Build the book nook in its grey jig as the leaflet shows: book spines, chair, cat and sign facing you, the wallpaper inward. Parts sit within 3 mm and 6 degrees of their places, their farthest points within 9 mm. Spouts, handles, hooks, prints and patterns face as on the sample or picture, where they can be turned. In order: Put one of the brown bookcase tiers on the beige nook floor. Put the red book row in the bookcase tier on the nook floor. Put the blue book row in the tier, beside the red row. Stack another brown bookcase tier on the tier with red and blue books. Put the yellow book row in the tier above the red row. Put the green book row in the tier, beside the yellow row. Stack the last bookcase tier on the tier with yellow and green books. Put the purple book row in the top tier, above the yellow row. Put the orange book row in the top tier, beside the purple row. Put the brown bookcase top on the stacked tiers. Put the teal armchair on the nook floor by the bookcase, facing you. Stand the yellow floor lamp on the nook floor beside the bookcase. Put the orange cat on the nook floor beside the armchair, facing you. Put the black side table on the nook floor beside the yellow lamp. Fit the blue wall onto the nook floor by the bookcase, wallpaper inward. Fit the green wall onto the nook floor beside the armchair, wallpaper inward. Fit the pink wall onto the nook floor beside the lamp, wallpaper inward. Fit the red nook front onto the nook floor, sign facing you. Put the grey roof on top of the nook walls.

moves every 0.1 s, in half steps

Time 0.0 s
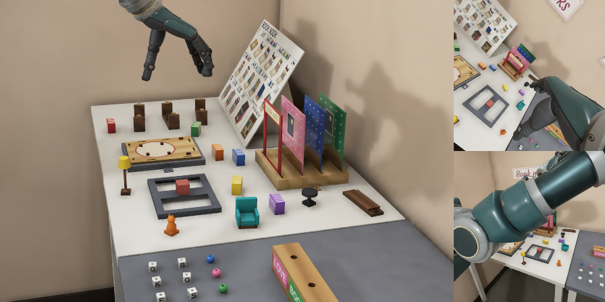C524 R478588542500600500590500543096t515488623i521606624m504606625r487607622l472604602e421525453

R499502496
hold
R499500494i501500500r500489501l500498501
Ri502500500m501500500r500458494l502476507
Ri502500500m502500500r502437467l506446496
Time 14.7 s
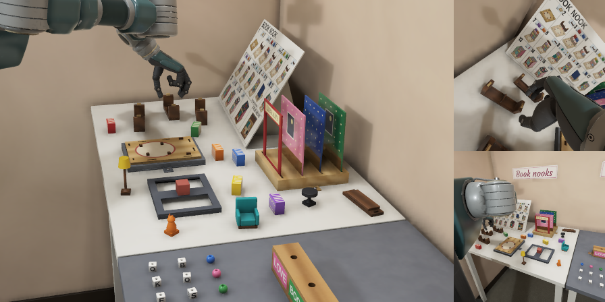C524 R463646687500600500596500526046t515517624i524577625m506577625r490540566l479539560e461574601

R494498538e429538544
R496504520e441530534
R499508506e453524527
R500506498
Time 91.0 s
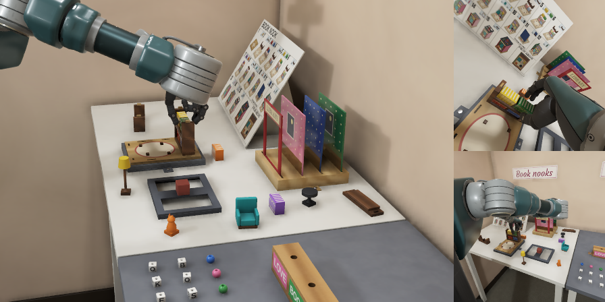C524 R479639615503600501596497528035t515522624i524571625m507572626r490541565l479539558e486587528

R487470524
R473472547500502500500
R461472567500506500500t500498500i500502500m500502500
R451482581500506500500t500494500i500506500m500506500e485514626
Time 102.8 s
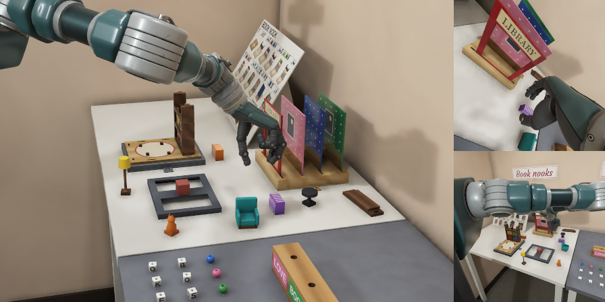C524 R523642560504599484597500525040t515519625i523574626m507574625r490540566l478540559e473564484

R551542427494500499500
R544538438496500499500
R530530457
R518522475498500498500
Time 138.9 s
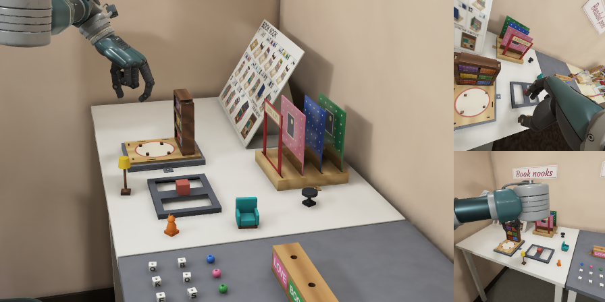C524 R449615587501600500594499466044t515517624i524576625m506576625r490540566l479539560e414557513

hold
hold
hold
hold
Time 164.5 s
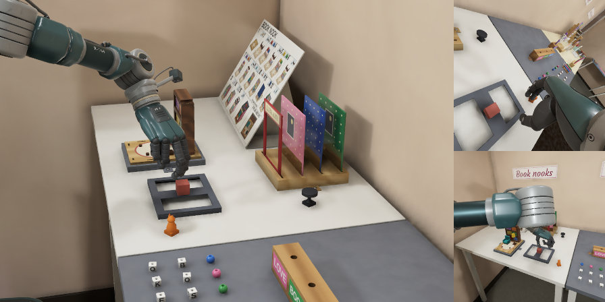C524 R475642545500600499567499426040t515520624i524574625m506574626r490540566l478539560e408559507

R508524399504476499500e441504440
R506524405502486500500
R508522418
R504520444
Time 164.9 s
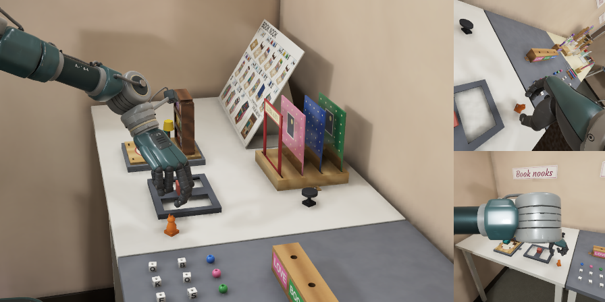C524 R477648523499600500575501434040t515520624i524574625m506574626r490540566l478539560e398560497

R501516469
R498508489
hold
R498498502
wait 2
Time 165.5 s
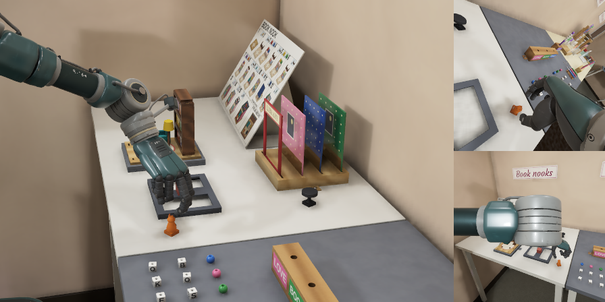C524 R477650520500600500575500434040t515520624i524574625m506574626r490540566l478539560e397561496

R497514505
R496532509
R496548507
R497550503e517520516
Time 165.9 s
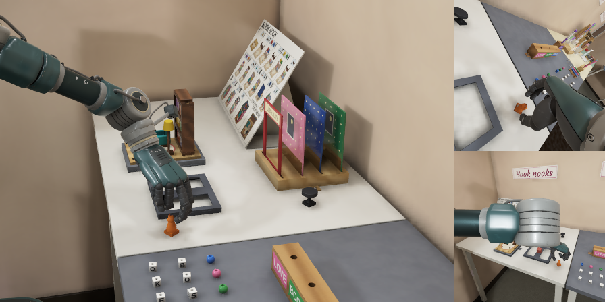C524 R477656521499600500575501433040t515520624i524574625m506574626r490540566l478539560e399564498

R496542501e513514513
R498528502
hold
R497502503
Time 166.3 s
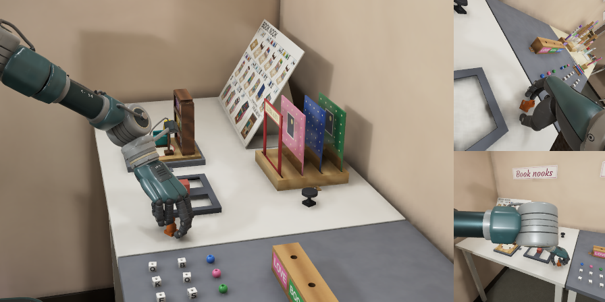C524 R477663521499600500575501433040t515520624i524574625m506574626r490540566l478539560e401566500

hold
R498498502t500505500i500495500m500494500
hold
Rt500505500i500495500m500494500
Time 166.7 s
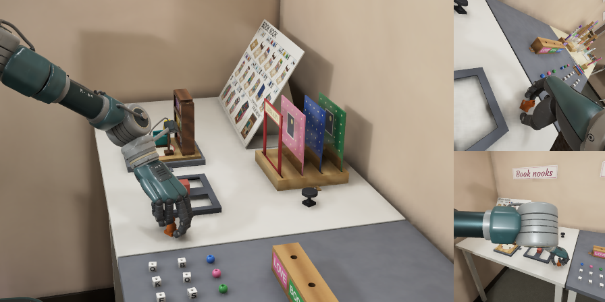C524 R477663521500600500575500433033t515523624i524570625m506570626r490540566l478539560e401566500

Rt500504500i500495500m500494500
Rt500504500i500495500m500494500
Ri500495500m500494500
Rt500504500i500495500m500494499
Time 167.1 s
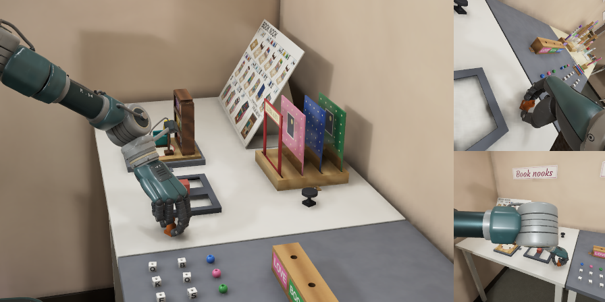C524 R477663521500600500575500433022t515527624i524565625m506563626r490540566l478539560e401566500

Rt500504500i500495500m500494500
Rt500504500i500495500m500495500
Rt500499500i500495500m500500499
Rt500504499i500498499m500497498
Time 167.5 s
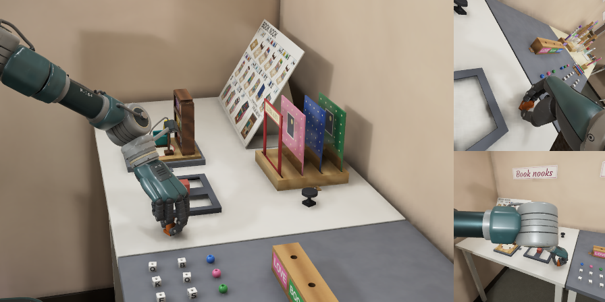C524 R477663521500600500575500433016t515528625i524560626m506559626r490540566l478539560e401566500

Rt501513496i499496498m500494497r500501498l501501498
Rt502522493i498493497m500491496r500500497
Rt502523493i498491497m499490496r500500497l501500497
Rt502521493m499489495r500500497l501500497
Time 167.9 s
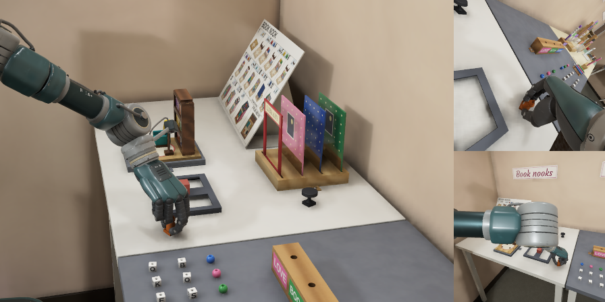C524 R477663521500600500575500433013t515531624i523560625m506559625r490540563l479540557e401566500

Rr500500497
Rt502519493r500500497l500500498
Rt501517494m500489495r500500497l500500498
Rt502519493m500488494l500500498
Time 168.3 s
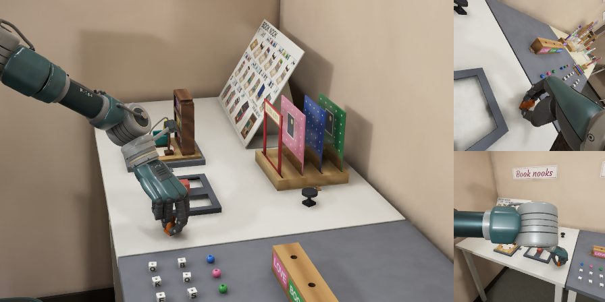C524 R477663521500600500575500433013t515532624i523560625m506559625r490540560l479540555e401566500

R497492503500498500500t502519494r500501497l500501498
R496480507500496500500l500501498
R490472516500490500500t501516495i499492497m499490495
R483474529500478500500t501513496i499493497m499491496r500501499l500501499
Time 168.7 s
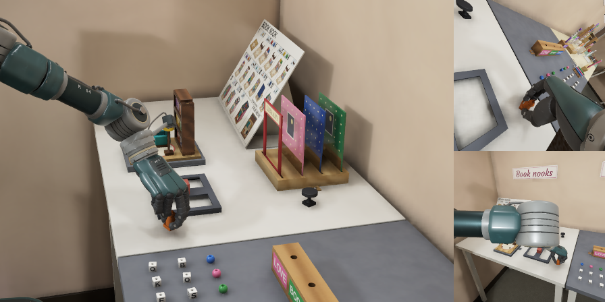C524 R477660522500600500576501435013t515531624i523560625m507559625r490541557l479541552e400565499

R477480540500470500500l500501499
R476484546500464500500i499494498r499501499
R475484548500462500500r499501499e486490489
R475486550502462500500e486490489
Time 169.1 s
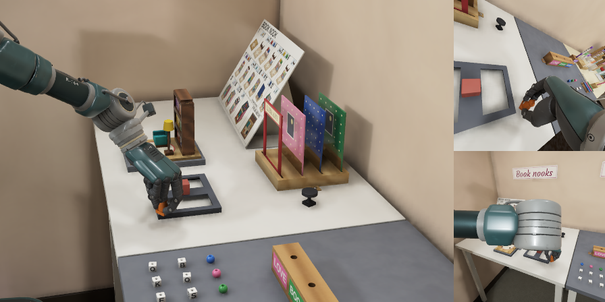C524 R472656532499600500591500458013t516531624i524560625m506559625r490542556l478542551e396563496

R473486549502464500500e490490492
R473486549500464500500
R475484550500462498500
R473486549500462500500
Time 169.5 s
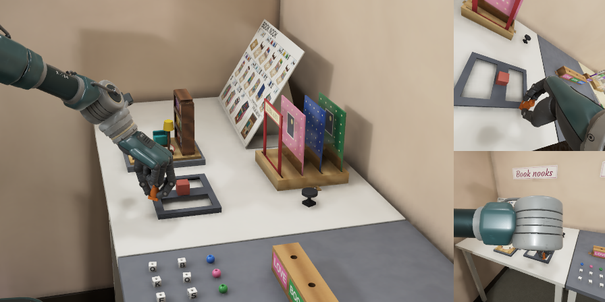C524 R466653542500600500599500485013t516531624i524560625m506559625r490542556l478542551e394561494

R473484549502462500500e486504491
R475484550502462500500
R475486550500464500500
R475486550500464500500
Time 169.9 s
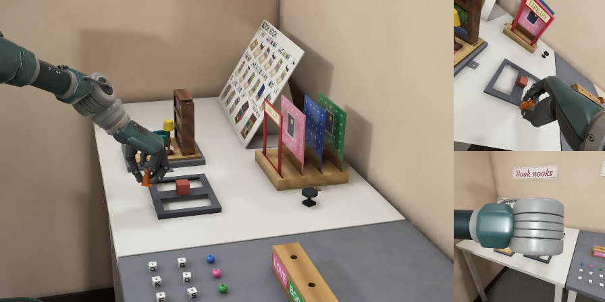C524 R461650553500600500599500513013t516531624i524560625m506559625r490542556l478542551e392561493

R474488552502462500500
R477488550502462500500
R475490550500462500500
R475490550500464500500t500513497r500501500e509496506
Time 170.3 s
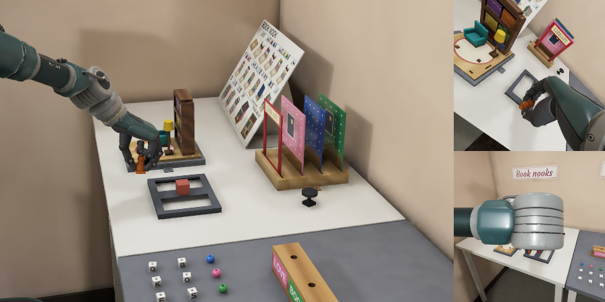C524 R457648562500600500593500537013t516531624i524560625m506559625r490542556l478542551e393559493

R476490552500464500500e511496506
R476492552500462500500
R478494553500462500500
R480494553502464500500e523496517
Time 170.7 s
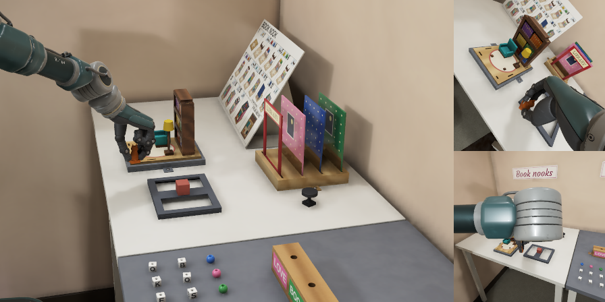C524 R452646573500600499579501562014t515531624i524560625m506559625r490543556l478542551e397557496

R480496553502464500500e523500517
R482498553500462500500e526500520
R486498554500462500500e533500528
R490502555500464500500e534502532
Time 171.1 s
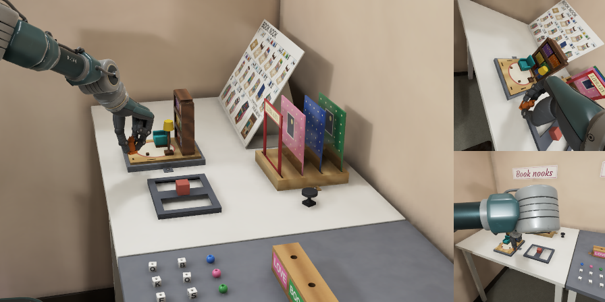C524 R449646584500600500558501581014t515531624i524560625m506559625r490543556l478542551e403558501

R492502556500464498500e534504534
R494504556500462498500e535508538
R494506556500462500500e536510543
R496508556500462500500
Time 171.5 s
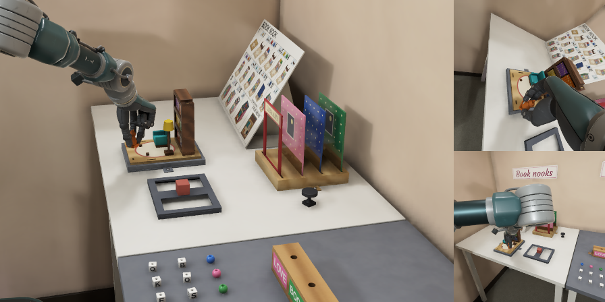C524 R447647598500600500531501595014t515531624i524560625m506559625r490543556l478542551e411559510

R498508557500462500500
R498508557500462500500t500514495m500490495
R498508555502462500500t500516495i498492498m500489495
R498508555502464498500t501518494i498491497m499488494
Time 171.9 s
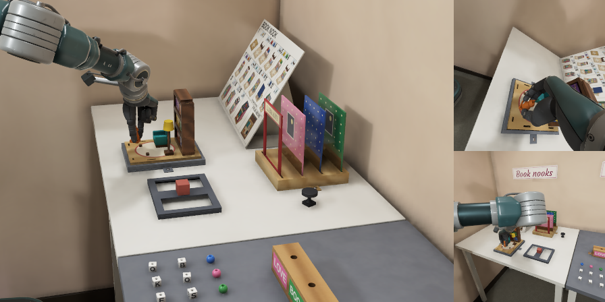C524 R447649610499600500502500600013t515531624i524559625m507559625r490543556l478542551e417565520

R499510553500464498500t501519494m499487494
R501510549498466498500e523526554
R500512539500474500500e517522545
R499514522500484500500
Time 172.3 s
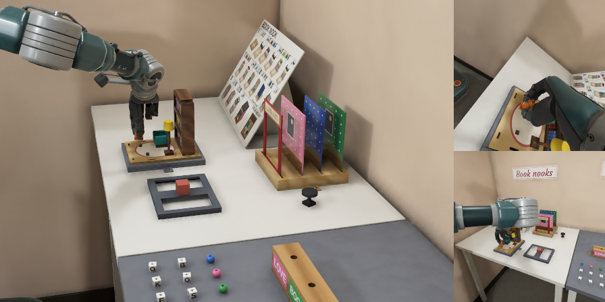C524 R448651620500600500478500598013t515531624i524559625m507559625r490543556l478542551e422571530

R498512510t501516495i499493498m499489494
Rt500513496i499495498m499490495
R498502502500500500500
hold
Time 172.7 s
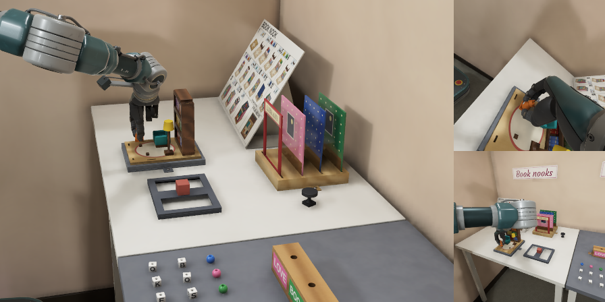C524 R448653621500600500476500597014t515531624i524559625m506559625r490543556l478542551e422573532

hold
hold
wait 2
R498500500504496499500
R498500500508490500500
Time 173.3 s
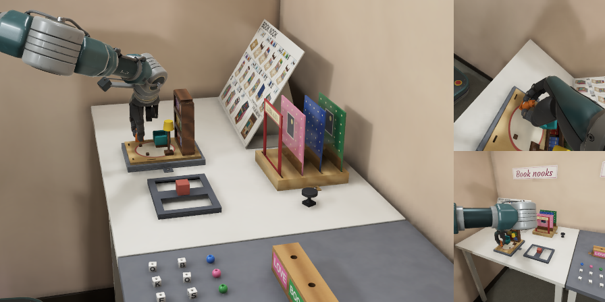C524 R448653621500600502473498596014t515531624i524559625m506559625r490543556l478542551e422574532

R498502500512486501500t501514496i499494498
R500502500515484499500t501515495m499489494
R498502500513486499500
R498502502508490500500
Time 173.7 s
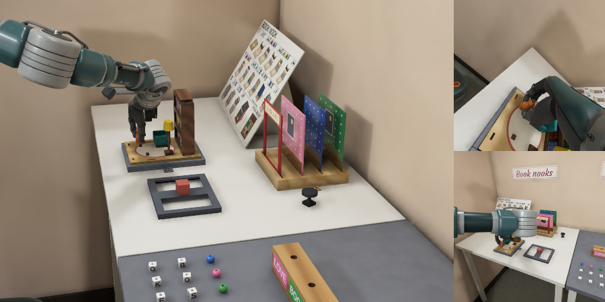C524 R448654621500599511464490593013t515531624i524559625m505558625r490543556l478542551e420579530

R498504502
R500506502
R498508502
R498508502
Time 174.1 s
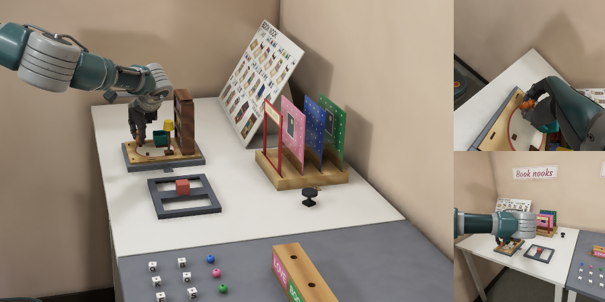C524 R448655621499599512462488592013t515531624i524559625m505558625r490543556l478542551e419581531

R498508502
R498508502
R498508502
R498512502500500500500t500517495i499493498m500488494
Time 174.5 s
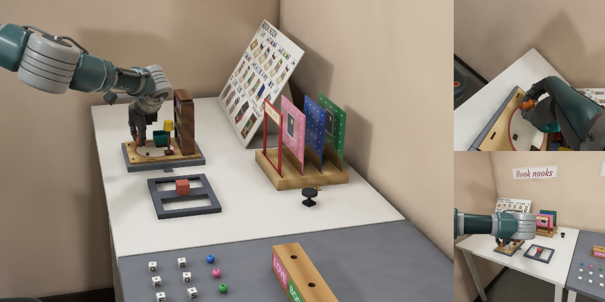C524 R448656621499599512462488592013t515531624i524559625m505558625r490543556l478542551e419582531

Rt501519494i498492498
Rm500488494
Ri498492497m500487493
hold
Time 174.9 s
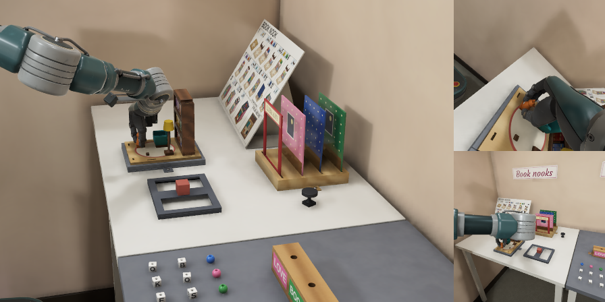C524 R448657621499599513462488592013t515531624i523559625m506558625r490543556l478542551e419583531

R496502499
hold
Rt500514496i499494498m500490495
R498500500t500505499i500498500m500497499
R498498502t500499500i500501500m500501500
Rt500499500i500501500m500501500
Rt500498500i500502500m500502500
Rt500498500i500502500m500502500
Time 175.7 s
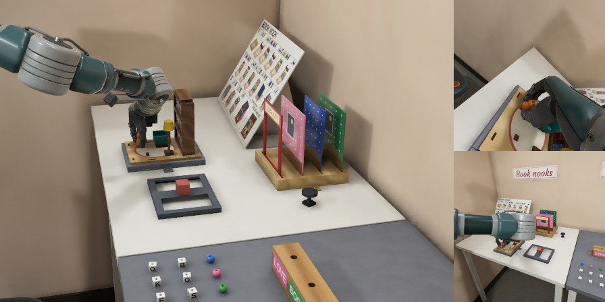C524 R448657621499599512462488592017t515529624i524561625m506561625r490543556l478542551e419583531

Rt500494500i500507500m500507500r500499501l500499501
Rt500492500i500509500m500511500r500498504l500500503
Rt500495500i500508500m500509500r500499503l500499503
Rr500499507l501498506
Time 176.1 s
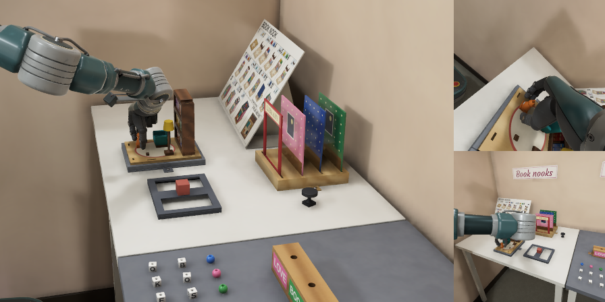C524 R448657621499599512462488592034t515522624i524570625m506571625r490541560l478541554e419583531

Rm500501500r500499505
Rr500499505l500500503
R498496502r500500502l500500502
R498484502r500500502e504486499
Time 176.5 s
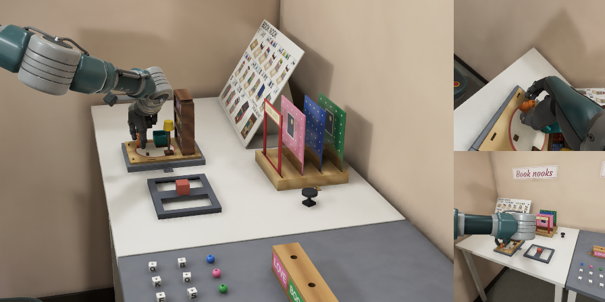C524 R448657621499599512462488592035t515522624i524571625m506572625r490540565l478539559e419582531

R498468502
R498446502
R500430502
R500426502
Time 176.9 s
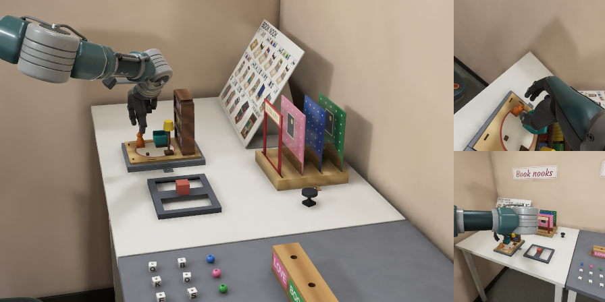C524 R449644621499599512462488592035t515522624i524571625m506572625r490540566l478539559e420576529

R498434502e503462488
R498450502
R498466502
R498484502
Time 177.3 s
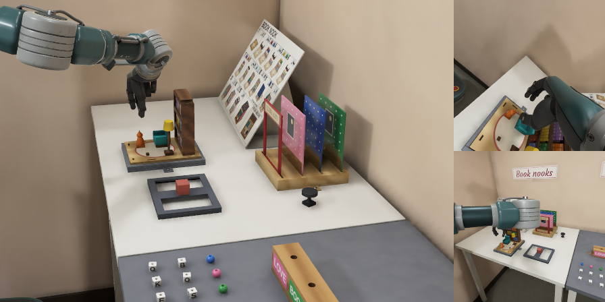C524 R448635621499599512462488592035t515522624i524571625m506572625r490540566l478539559e420570527

hold
hold
hold
B501500501
B504498509
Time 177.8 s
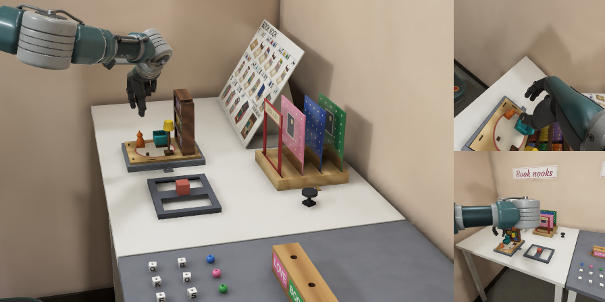C524 R448635621499599512462488592035t515522624i524571625m506572625r490540566l478539559e420570527

B510496523
B517494540
B524493554
B529492564
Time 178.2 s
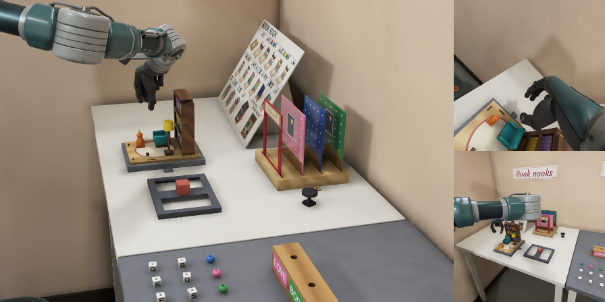C524 R453635636497599512451488586035t515522624i524571625m506572625r490540566l478539559e435570537

B531492569
B531492569
R494496501 B529492565
B525493557
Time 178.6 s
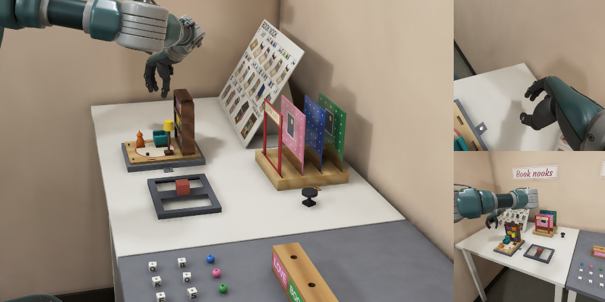C524 R457635660495599511434488574035t515522624i524571625m506572625r490540566l478539559e460570559

B519494545
B513496530
B506498514
hold
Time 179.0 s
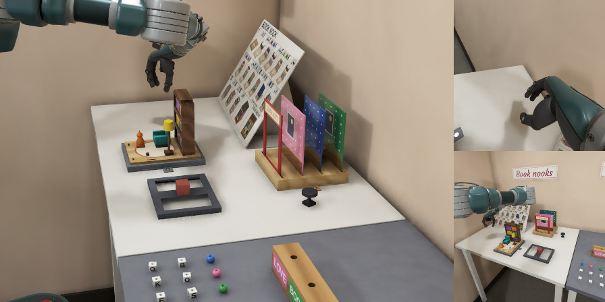C524 R457635670494599511428488569035t515522624i524571625m506572625r490540566l478539559e470569572

hold
hold
hold
hold
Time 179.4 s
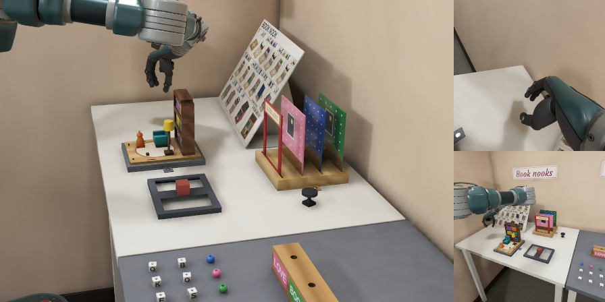C524 R457635669494599511429488569035t515522624i524571625m506572625r490540566l478539559e469570571

hold
hold
hold
hold
R501484496500502500500t500495500i500505500m500505500
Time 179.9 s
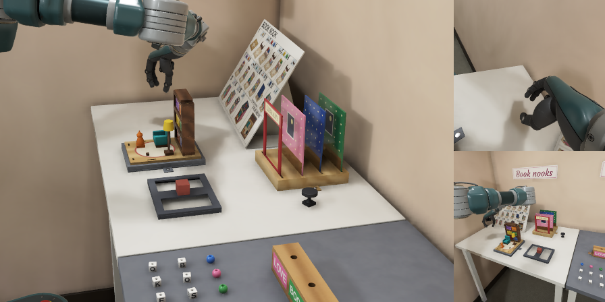C524 R457634669494599511429488569035t515522624i524571625m506572625r490540566l478539559e469570571

R506470489500508500500t500491500i500509500m500509500
R518464473500520500500
R532464456498530500500
R539464445498536500500e493464429
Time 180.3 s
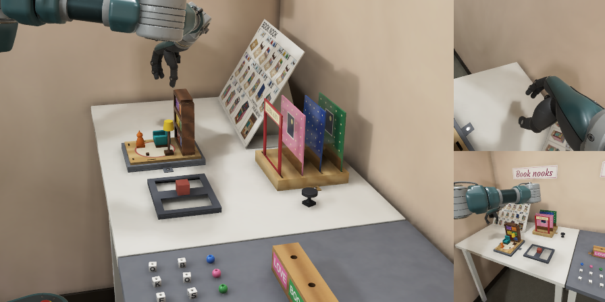C524 R463627662496599511441489580052t515513624i524580625m506580625r490540566l478539559e469565562

R541466443498536500500
R543466444498538500500
R543466444498538500500
R543468442498538500500
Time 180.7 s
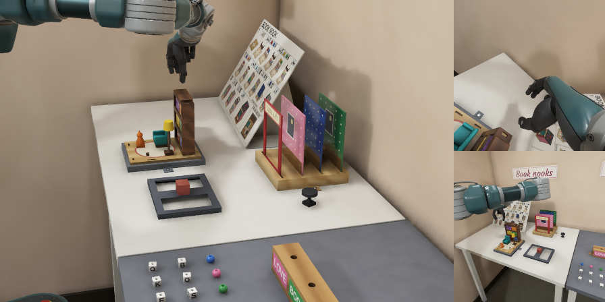C524 R472621651499599511463490592052t515513624i524580625m506580625r490540566l478539559e466559547

R543470442498538500500
R544470440498538500500e474478443
R543470442498538500500e473476447
R543472442496538499500
